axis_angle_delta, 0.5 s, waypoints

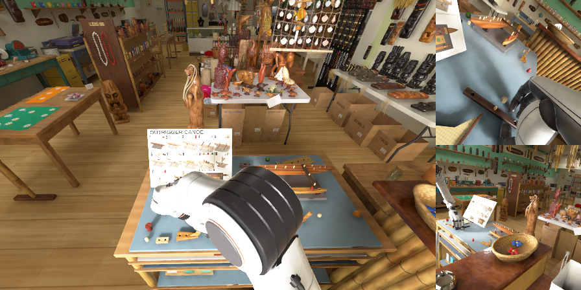R 345 362 9, 0 0 -100, 42 -91 0, 13, tips 25 42 154, 25 91 156, 9 62 105, -14 57 94, -30 55 85. Base. Camera 20 192 757, 72 30 -62, 38 -92 0

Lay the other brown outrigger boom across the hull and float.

position: 0.0 0.0 0.0; rotation: 0.90 -0.08 0.43 0.2; gripper: 0.7; thumb: 0.0 0.5 0.0; index: 0.1 -0.4 0.1; middle: 0.0 0.0 0.0; ring: 0.0 0.0 -0.1; little: 0.0 0.0 0.0
base: 0.0 0.0 0.0
